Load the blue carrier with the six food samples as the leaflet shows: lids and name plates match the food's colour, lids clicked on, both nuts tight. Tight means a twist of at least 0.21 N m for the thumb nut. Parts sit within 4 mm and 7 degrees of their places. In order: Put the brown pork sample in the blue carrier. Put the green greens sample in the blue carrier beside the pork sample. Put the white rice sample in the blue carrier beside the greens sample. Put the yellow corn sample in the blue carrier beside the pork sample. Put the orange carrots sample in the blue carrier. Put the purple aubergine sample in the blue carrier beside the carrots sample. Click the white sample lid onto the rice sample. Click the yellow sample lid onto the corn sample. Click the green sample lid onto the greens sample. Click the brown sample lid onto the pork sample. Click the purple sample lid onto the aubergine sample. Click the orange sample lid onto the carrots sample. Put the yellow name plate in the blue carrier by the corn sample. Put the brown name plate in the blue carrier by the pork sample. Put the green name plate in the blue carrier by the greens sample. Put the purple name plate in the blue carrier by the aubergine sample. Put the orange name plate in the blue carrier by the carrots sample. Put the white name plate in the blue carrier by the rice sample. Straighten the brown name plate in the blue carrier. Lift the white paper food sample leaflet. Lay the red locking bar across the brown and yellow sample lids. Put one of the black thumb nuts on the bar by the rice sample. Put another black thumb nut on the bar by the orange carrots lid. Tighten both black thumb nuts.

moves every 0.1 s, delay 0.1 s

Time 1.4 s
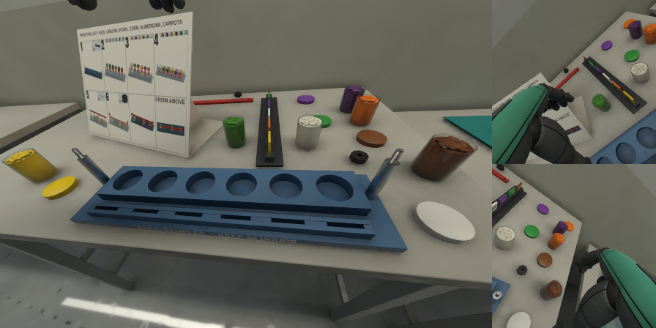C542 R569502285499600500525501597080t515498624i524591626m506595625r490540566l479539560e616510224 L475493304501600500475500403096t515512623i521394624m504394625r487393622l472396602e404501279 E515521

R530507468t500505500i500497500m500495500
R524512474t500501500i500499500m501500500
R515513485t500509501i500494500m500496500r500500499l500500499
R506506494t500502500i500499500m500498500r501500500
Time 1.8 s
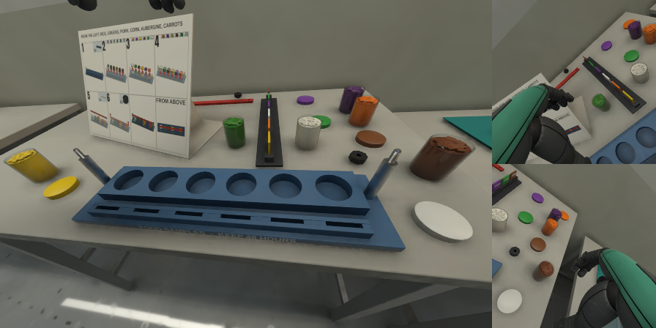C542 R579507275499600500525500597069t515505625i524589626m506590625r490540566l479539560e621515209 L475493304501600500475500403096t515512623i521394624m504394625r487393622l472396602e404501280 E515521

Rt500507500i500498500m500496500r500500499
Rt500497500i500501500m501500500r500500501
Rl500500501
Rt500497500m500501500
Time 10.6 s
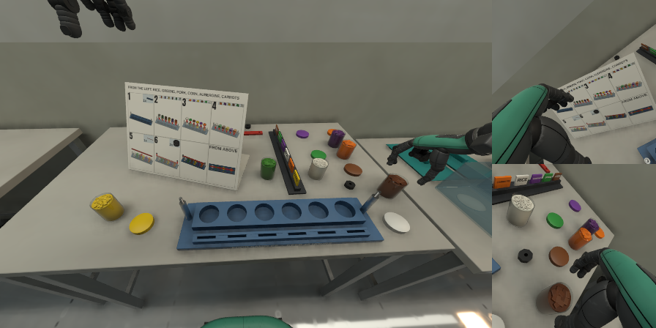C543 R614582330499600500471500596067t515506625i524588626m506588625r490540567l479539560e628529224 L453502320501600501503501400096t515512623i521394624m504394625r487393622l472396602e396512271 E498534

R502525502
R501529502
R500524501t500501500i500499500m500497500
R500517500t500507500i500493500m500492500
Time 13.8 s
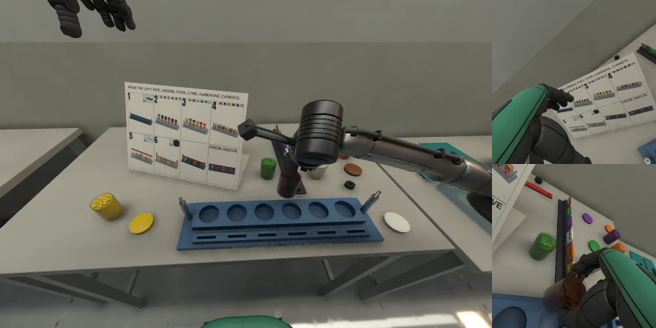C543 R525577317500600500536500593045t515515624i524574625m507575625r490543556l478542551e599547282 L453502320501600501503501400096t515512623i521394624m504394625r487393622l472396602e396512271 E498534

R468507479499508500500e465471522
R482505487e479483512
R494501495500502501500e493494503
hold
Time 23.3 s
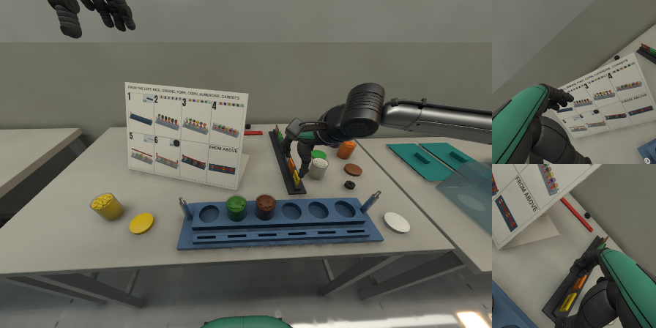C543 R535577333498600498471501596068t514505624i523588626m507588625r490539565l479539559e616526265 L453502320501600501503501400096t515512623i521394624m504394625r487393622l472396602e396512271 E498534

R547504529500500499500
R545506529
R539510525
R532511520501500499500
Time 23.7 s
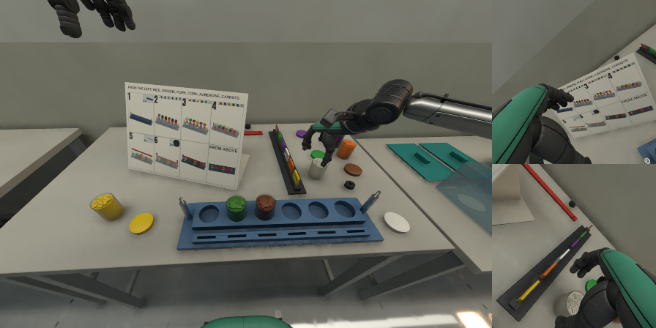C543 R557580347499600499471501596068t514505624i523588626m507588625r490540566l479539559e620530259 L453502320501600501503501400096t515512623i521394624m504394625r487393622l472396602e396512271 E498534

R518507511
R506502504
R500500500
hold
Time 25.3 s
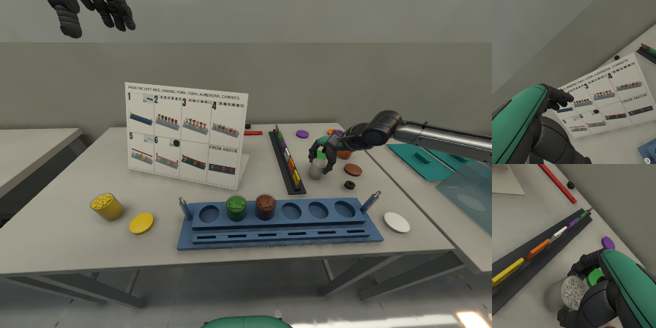C543 R563595351500600500471500596047t515513624i524575626m507575626r490540566l479539559e620533259 L453502320501600501503501400096t515512623i521394624m504394625r487393622l472396602e396512271 E498534

Rt501520497i499499499m500497498r500500497l501500497
R500498500t501517497i499495499m500494498r500500497l501501497
R498486500t501517497i499490499m499489497r500500497l501501498
R495471498r500500497l500500498
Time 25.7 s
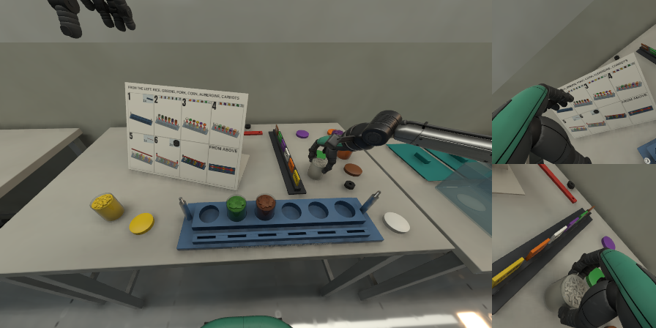C543 R563594350500600499471501596045t515518624i523578625m506578625r490540562l479540556e620533259 L453502320501600501503501400096t515512623i521394624m504394625r487393622l472396602e396512271 E498534

R483462491r500500497l500500498
R470462484r500500497l500500498
R459468480e495487508
R455474478r500501497l500501498e491485513
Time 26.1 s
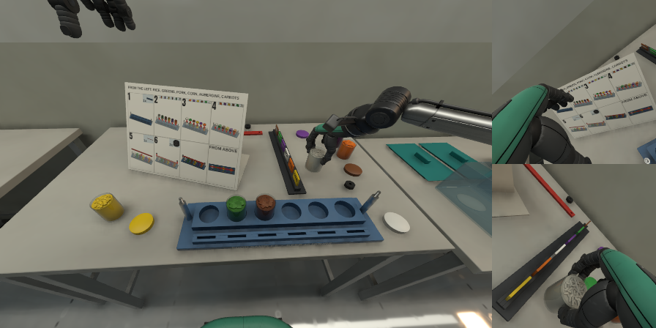C543 R554580346500600500471500596045t515517624i523577625m506577625r490540559l479540554e619530260 L453502320501600501503501400096t515512623i521394624m504394625r487393622l472396602e396512271 E498534

R452481476
R451485476
R451488475t500517497r499501499l500501499
R451490475
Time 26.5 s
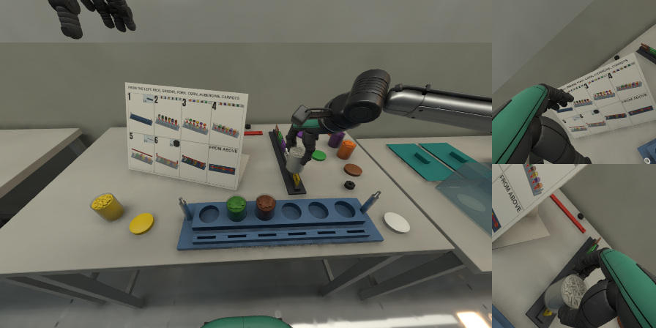C543 R532573335500600499471501596045t515517624i524577625m506577625r490541557l478541552e613524268 L453502320501600501503501400096t515512623i521394624m504394625r487393622l472396602e396512271 E498534

R450492475e475486526
R449494475m501490498r500502499e471485526
R449495474e467486527
R450496474e464487526
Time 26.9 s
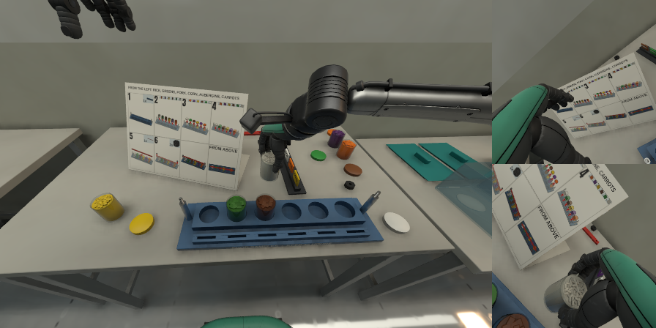C543 R511570325501600499471501596045t515517624i524577625m507577625r490543556l478542551e601519279 L453502320501600501503501400096t515512623i521394624m504394625r487393622l472396602e396512271 E498534

R450498474500500501500e460489525
R450499474e457489523
R450501474e452490521
R451502475e451492518
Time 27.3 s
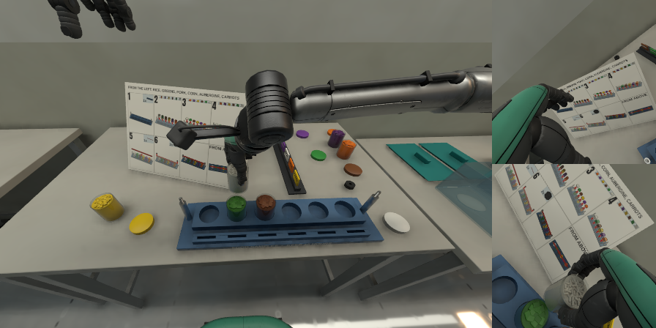C543 R490570314500600499472501596045t515517624i524576625m507577625r490543556l478542551e583514289 L453502320501600501503501400096t515512623i521394624m504394625r487393622l472396602e396512271 E498534

R456507478e455498515
R465509482e461500510
R480507489
hold
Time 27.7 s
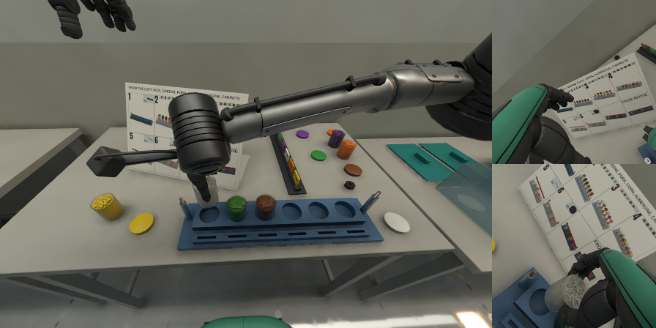C543 R476573307501600499471501596045t515517624i524576625m507577625r490543556l478542551e569513294 L453502320501600501503501400096t515512623i521394624m504394625r487393622l472396602e396512271 E498534

hold
hold
hold
hold
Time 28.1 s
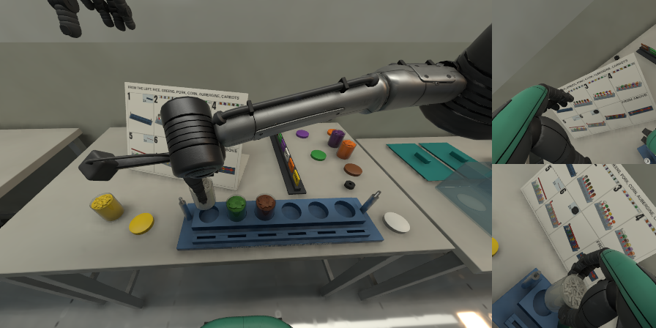C543 R476573307500600499471501596045t515517624i524576625m507577625r490543556l478542551e567513294 L453502320501600501503501400096t515512623i521394624m504394625r487393622l472396602e396512271 E498534

R500510500
R501521500499500501500
R501528499
R501527499
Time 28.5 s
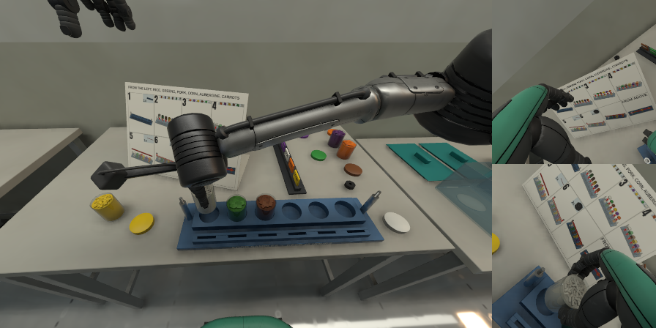C543 R476581307500600498472501596045t515517624i524576625m507577625r490543556l478542551e567517295 L453502320501600501503501400096t515512623i521394624m504394625r487393622l472396602e396512271 E498534

R500521499
R500515500e497503501
R500514500e497503501
R500516500
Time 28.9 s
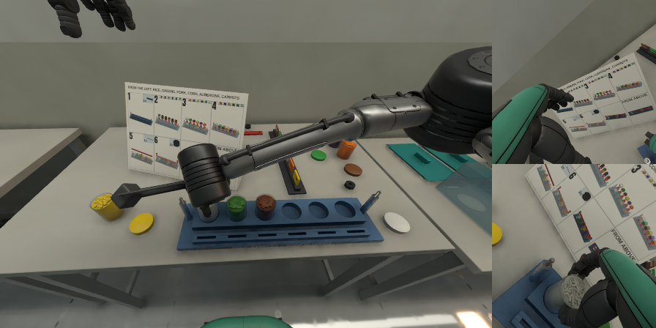C543 R476588307500600499471501596045t515517624i524576625m507577625r490543556l478542551e567520296 L453502320501600501503501400096t515512623i521394624m504394625r487393622l472396602e396512271 E498534

R501512499
hold
hold
hold
hold
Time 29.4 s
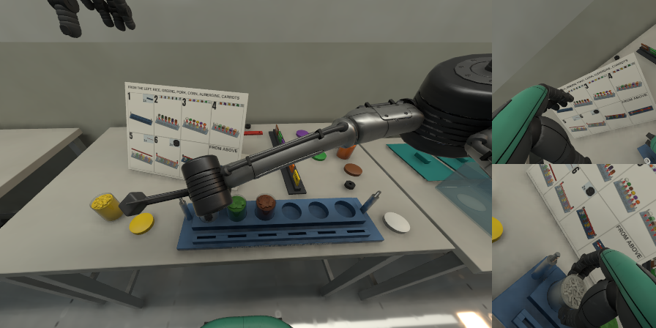C543 R476592307500600499471501596045t515517624i524576625m507577625r490543556l478542551e566522296 L453502320501600501503501400096t515512623i521394624m504394625r487393622l472396602e396512271 E498534

Li501500500r500508501l500501501
Li502500500m501500500r500538496l502520507
Li502500500m502500500r502562471l505552498
Lr502552450l507561471
Lr503524452l505539452
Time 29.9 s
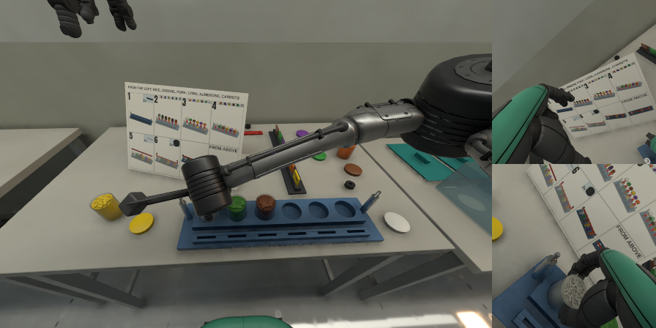C543 R476592307500600499471501596045t515517624i524576625m507577625r490543556l478542551e566522296 L453502320501600501503501400096t515512623i523394624m506394625r489456592l477450598e396512271 E498534

Ll502512465
Rt502517497i499492499m499490497 Ll500499484
hold
Rt501509499i499496500m500495499 L493502499500501500500t500495501i500509501m500506500l500499497e493500493
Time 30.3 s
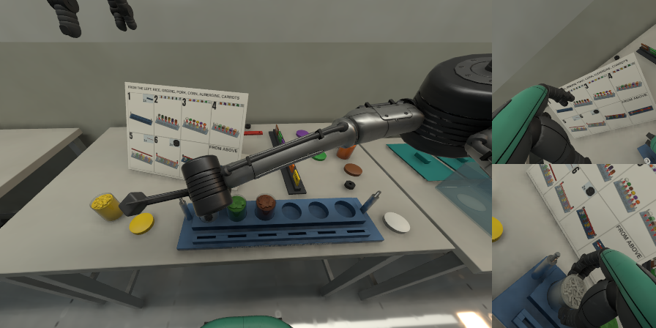C543 R476592307500600499471501596045t515517624i524576625m506577625r490543556l478542551e566522296 L453502320501600501503501400096t515512623i523394624m506394625r490460566l479461561e396512271 E498534

Rt499500500i500499500m501500500 L480507497500502500500t500489501i500514501m500511500e480503480
Rt499499500i500501500m501501500 L467516494500503500500t500489501i501513500m500512500e469508467
Rt499499500i500501500m500502500 L459525492500503500500t500488500i501504500m500512500e465517461
R499492500t499498500i500502500m500502500 L457533492500504500500t500495500i500503500m500505500
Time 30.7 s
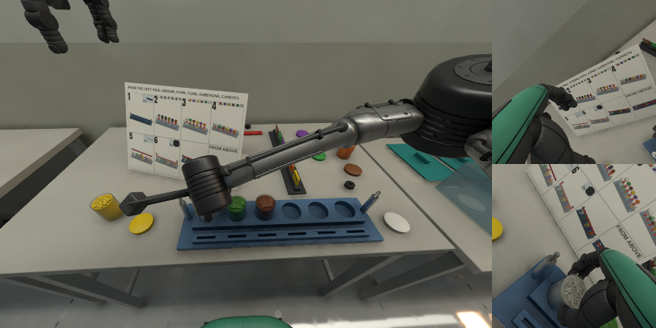C543 R476592307500600499472501596049t515515624i524578626m507579625r490543556l478542551e566522296 L441509318500600501500501400076t515499624i524409625m506408625r490460566l478461560e385516260 E498534

R500478500t500498500i500503500m500503500 L459537493500504500500t500499500m501500500
R502463501t500492500i500508500m500507500r500498504l501498502 L462540494499504500500t500493500i500506500m500503500r500499499l501500499
R505453502t500493500l500499503 L465541494499504500500t500497500i500501500m500502500r500499500l501500500
R511449504t500495500r500498507l500498505e516477490 L467544494500504500500t500493500i500503500m500504500r500500499l500500499
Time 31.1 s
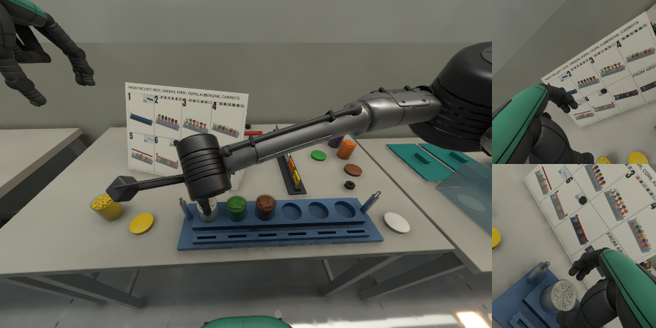C543 R477581307499600499471501596059t515510625i524584626m507584625r490542558l479541552e568519295 L426523316500600500495500400067t515494624i524413625m506411625r490460566l479461559e377525247 E498534

R518449506t500499500r500500504l500499504e521477487 L470546494500504500500t500502500i500498500m500501500r500500501l500501500
R525452509r500500504 L473548495500504500500i500499500
R531456511l501500502 L476549496500505500500m500499500l500500501
R537460514500500499500r500500502 L479551497500505500500t500501500
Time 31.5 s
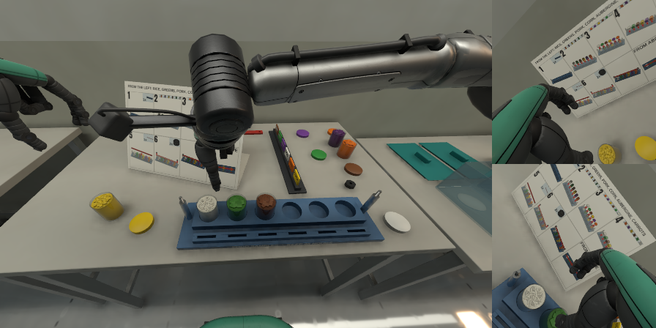C543 R486558310499600499471501596064t515507625i524586626m507587625r490541564l478540557e580509289 L413545314500600501488501401067t515495624i524412625m506412625r490460567l479461560e371532223 E498534

R540465515l500500502 L482552497500504499500
R542468515r500499501e534498480 L486553497500504499500r500500499
R543471516r500499501e534499478 L489554498500504500500
R545474517 L493552498500504500500
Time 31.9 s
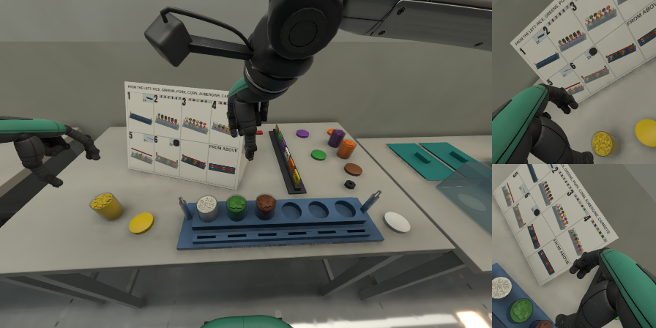C543 R503544317499600499471501596064t515507625i524586626m507587625r490540565l478539559e595509280 L406568313501600500481500402068t515495624i524412625m506412625r490460566l479461560e372532211 E498534

R547477517 L496547499500503500500
R548479518 L498532500501502500500
R549481518500500499500 L499515500
R550484518
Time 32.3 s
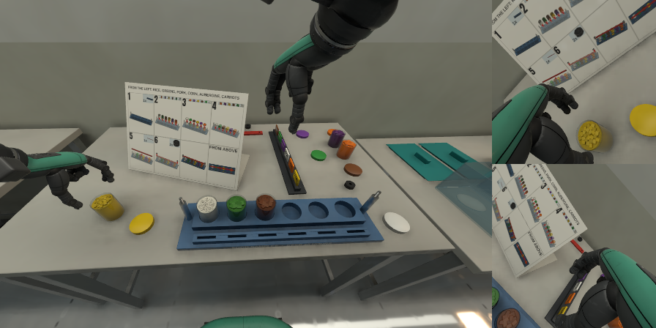C543 R523535324499600499471501596064t515507625i524586626m507587625r490540566l478539559e607513271 L405582313501600501478501402068t515495624i524412625m506412625r490460566l479461560e372532209 E498534

R550486517e521508478
R547491517
R541497515
R529502510500501499500
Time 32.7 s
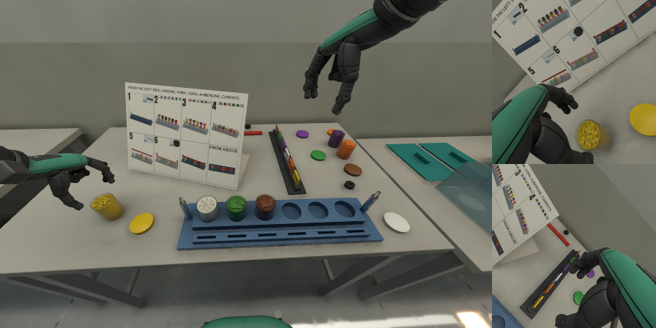C542 R540532330499600499471501596064t515507625i524586626m507587625r490540566l478539559e613516265 L405582313501600501478501402068t515495624i524412625m506412625r490460566l479461560e372532209 E498534

R513502505
hold
R499499500
hold
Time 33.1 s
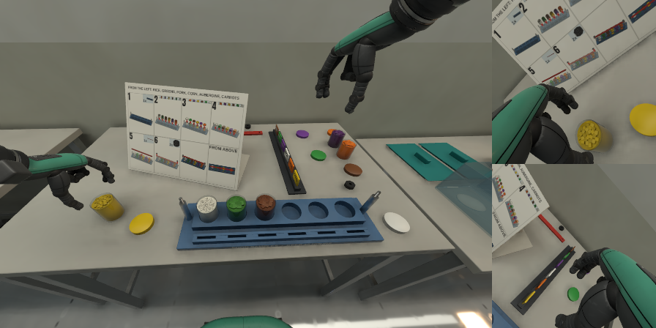C543 R546532332500600499472501596064t515507625i524586626m507587625r490540566l478539559e616518262 L405582313501600501478501402068t515495624i524412625m506412625r490460566l479461560e372532209 E498534

hold
L500512500
L498525499499500501500
L498529499
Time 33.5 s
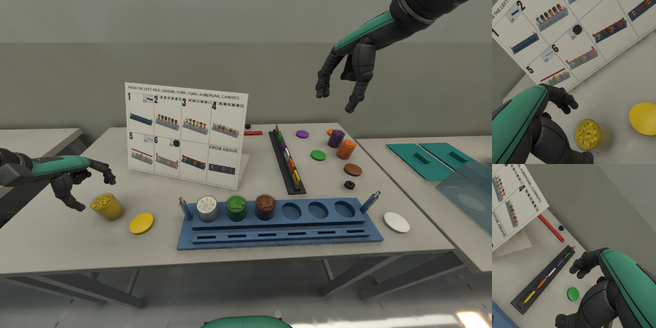C543 R546532332500600499472501596064t515507625i524586626m507587625r490540566l478539559e616518262 L404587313500600500478500402068t515495624i524412625m506412625r490460566l479461560e372532210 E498534

L499524500t500497500i500503500m500503500
L500516500t500492500i500508500m500508500
L501509499t500488500i500512500m500512500
L501504500t500489500i500512500m500512500
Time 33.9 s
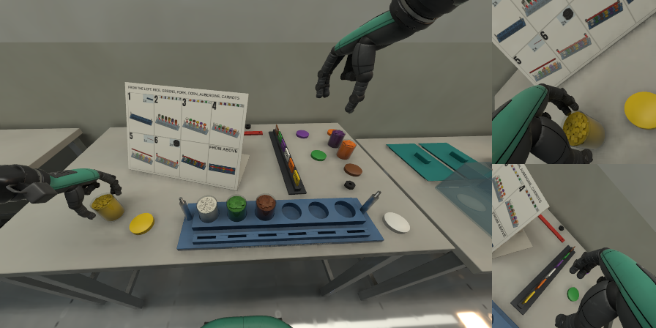C543 R546532332500600499472501596064t515507625i524586626m507587625r490540566l478539559e616518262 L404594313500600500478500402057t515490624i524418625m506417625r490460566l479461560e372532210 E498534

Lt500490500i500511500m500511500
L500501500t500501500i500501500m500500499
Lt501493499i499502499m500501499r500500499l500500499
Lt501485498i499505499m500504498r500500497l501500497
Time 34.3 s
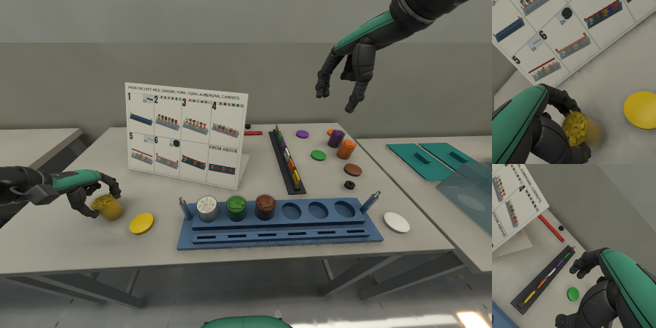C543 R546532332500600499472501596064t515507625i524586626m507587625r490540566l478539559e616518262 L404595313500600500478500402048t515486625i524424626m506424625r490460566l478461560e372532211 E498534

L500498500t501482497i499508499m500507498
L502486500r500500497l501499497
L506473502t501482497i499511498m500510498r500500497l501500497e500502500
L519465506l500500498e499504510
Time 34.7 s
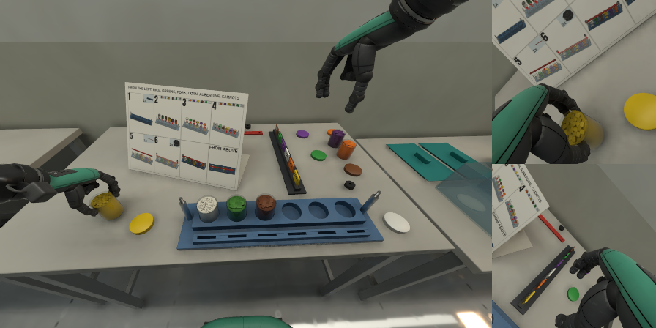C543 R546532332500600499472501596064t515507625i524586626m507587625r490540566l478539559e616518262 L405590313500600500478500402045t515484624i524424626m506424625r491460562l479460556e372532210 E498534

L534466510r500500497l500500498e497506522
L544471513l500500498
L548477514r499499497l500499498
L550483513
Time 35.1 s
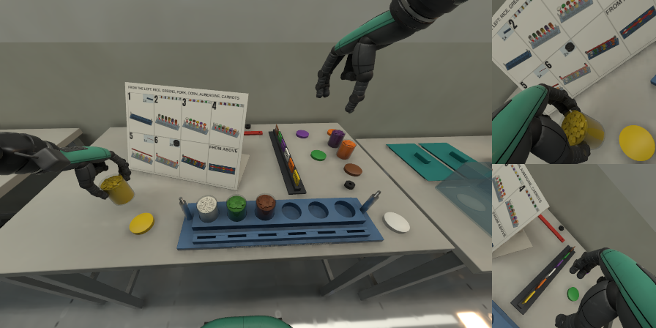C543 R546532332500600499472501596064t515507625i524586626m507587625r490540566l478539559e616518262 L422578318500600500478500402045t515484624i524424625m506424625r490460558l479460553e371534223 E498534

L552486512
L553488510501500500500r500499499l500499498
L553489508
L553491507e516501550
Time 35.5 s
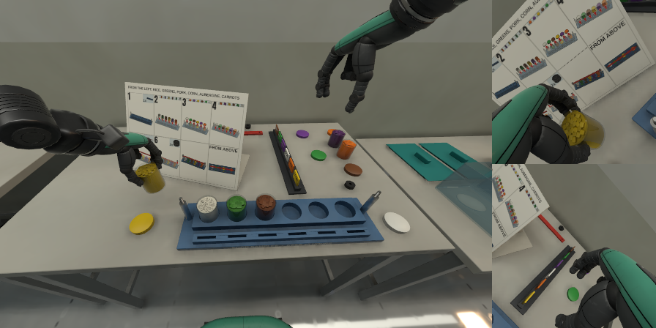C543 R546532332500600499472501596064t515507625i524586626m507587625r490540566l478539559e616518262 L444573322500600500478500402045t515484624i524424625m506424625r490458557l478459551e374537243 E498534

L554492505r500499499
L554493503
L554494501
L555495499
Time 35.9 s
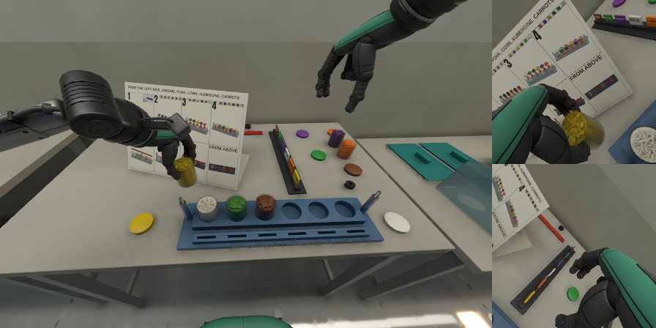C543 R546532332500600499472501596064t515507625i524586626m507587625r490540566l478539559e616518262 L466570324500600500478500402045t515484624i524424625m506424625r490458556l478459551e385537264 E498534

L555496497e535496542
L554496495e537494538
L554497492e541495535
L554498490e544496532
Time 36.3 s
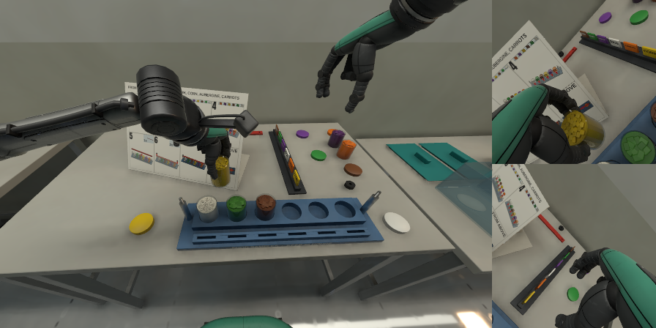C543 R546532332500600499472501596064t515507625i524586626m507587625r490540566l478539559e616518262 L489569322500600500478500402045t515484624i524424625m506424625r490458556l478459551e401535280 E498534

L554499489e545495528
L553500487501501499500
L553501485
L552502484
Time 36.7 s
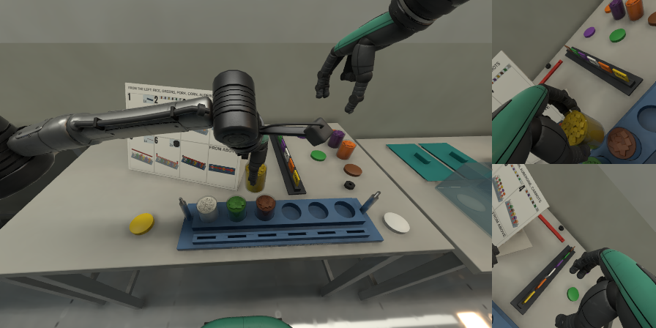C542 R546532332500600499472501596064t515507625i524586626m507587625r490540566l478539559e616518262 L509570317500600500477500403045t515484624i524424625m506424625r490458556l478459551e416534289 E498534

L551503484500500500500
L544506484e545497508
L535507487
L520505492
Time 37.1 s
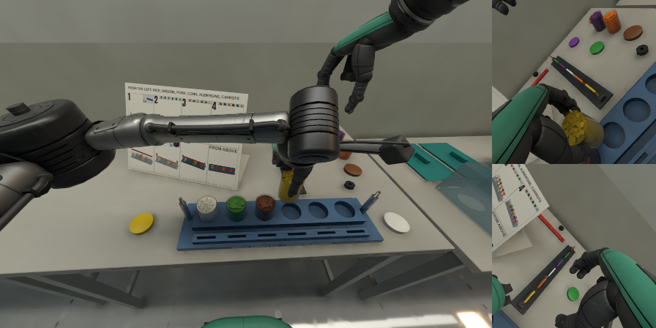C543 R546532332500600499472501596064t515507625i524586626m507587625r490540566l478539559e615518262 L529572311500600500477500403045t515484624i524424625m506424625r490458556l478459551e436534294 E498534

hold
hold
L499499500
L500501500
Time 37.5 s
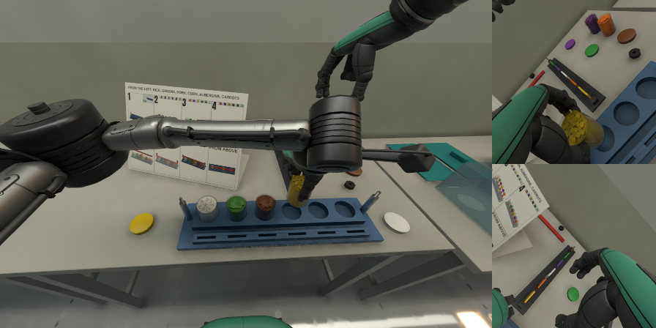C543 R546532332500600499472501596064t515507625i524586626m507587625r490540566l478539559e616518262 L532573310500600500478500403045t515484624i524424625m506424625r490458556l478459551e442534295 E498534

L499509500
L498519501499500500500
L498526501499500499500
L499528501
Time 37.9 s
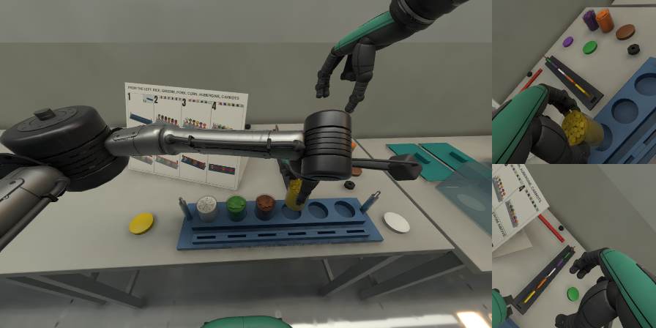C543 R546532332500600499472501596064t515507625i524586626m507587625r490540566l478539559e616518262 L532580310500600499477499403045t515484624i524424625m506424625r490458556l478459551e440537295 E498534

L499523500
L500516500
L500514500e500503500
L500516500
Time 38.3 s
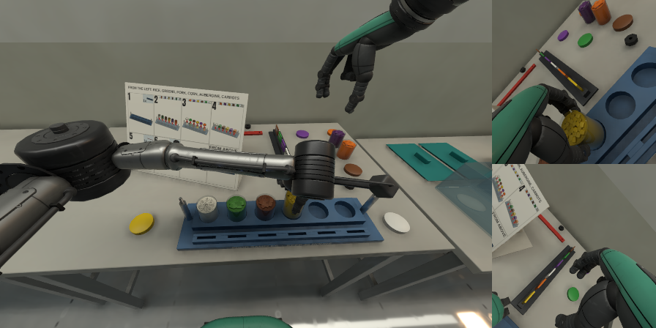C543 R546532332500600499472501596064t515507625i524586626m507587625r490540566l478539559e616518262 L532588310501600499477499403045t515484624i524424625m506424625r490458556l478459551e440541294 E498534

L500511500
hold
hold
R511500509500504500500t500498500i500502500m500502500 Lt502486498i499507499m500507499
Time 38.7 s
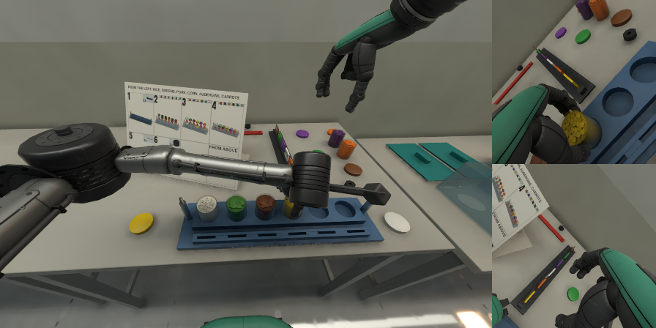C543 R546532332500600499472501596064t515507625i524586626m507587625r490540566l478539559e616518262 L532591310501600499477499403045t515484624i524424625m506424625r490458556l478459551e440542294 E498534

R523501519500509500500 L500499499t501495500i500503500m500502500
R532506527500514500500 Lt500501500i500499500m500499500
R537511531501516500500e502503498 L500497500t499501500i500499500
R539515532501517500500e502503498 L500486500t499501500i500498500m500498500
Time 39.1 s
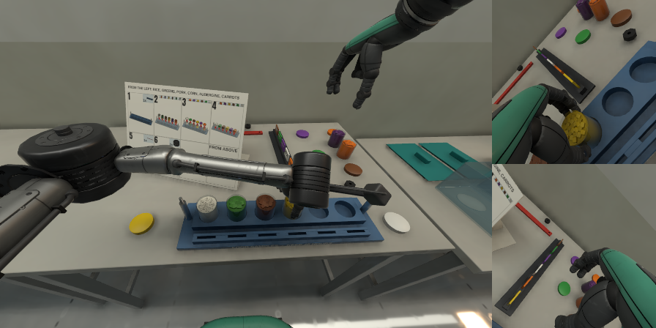C543 R558534342500600499489501599067t515506625i524588626m507588625r490540566l478539559e616519262 L532591310501600499477499403049t515487625i524423625m506423626r490458556l478459551e440542294 E498534

R540516532501517500500 L498472500t500502500i500498500m500498500
R539519532500517500500 L491464501t500505500i500494500m500494500r500501501l500501501
R537521532500517500500 L481463504t500506500i499492500m500492500r500503503l501503503
R536525531501517499500 L468468507r500501506l501502505e470485496
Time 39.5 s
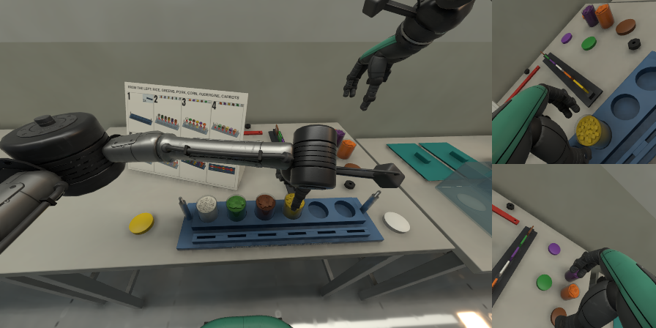C543 R572541354499600499510501600067t515506625i524588626m507588625r490540566l478539559e616520263 L529579311501600499477500403056t515490625i524418626m506419626r490458557l478459551e438538294 E498534

R535527530501517499500 L457475510r500501505e460488492
R533529529501517499500 L451481511e454493488
R532532528501518499500 L450485511r500500502l500500502
R530536526501518500500 L449489510r500500502
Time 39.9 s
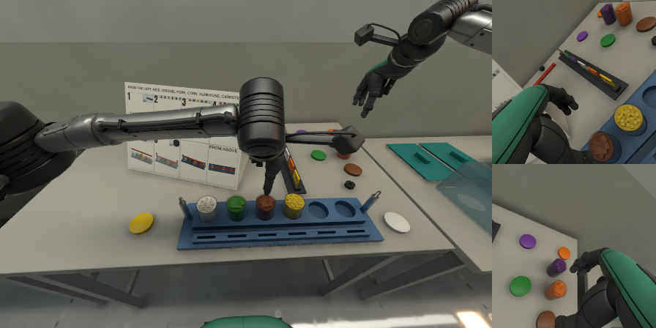C543 R589554368500600499537501593068t515506625i524588626m507588625r490540566l478539559e613524268 L509569315501600500477500403064t515493625i524414626m506414626r490460563l479461556e418533290 E498534

R527540524501517500500 L449490511500500501500r500500502l500500502
R523544520501517500500e491508512 L449492511r500500502l500500502
R519546516501517499500 L449494511r500500502
R512543510501515499500 L448495511l500500501
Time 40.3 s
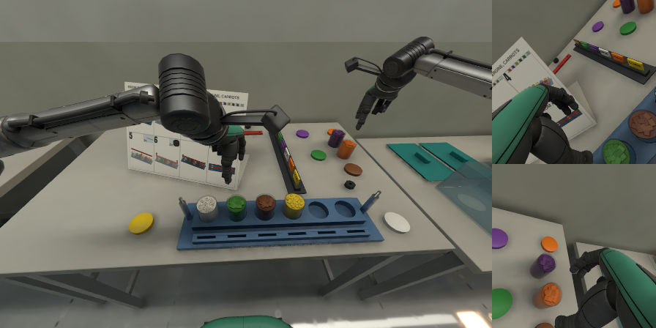C543 R598569376499600500556501583068t515506625i524588626m507588625r490540566l478539559e610527272 L490566319501600500477500403064t515493625i524414626m506414626r490460565l478461559e403534282 E498534

R505538505501512499500 L448496510e463500465
R502523502501507500500 L448496511e467499464
R500508501500503500500 L448498511e471500463
L448500511
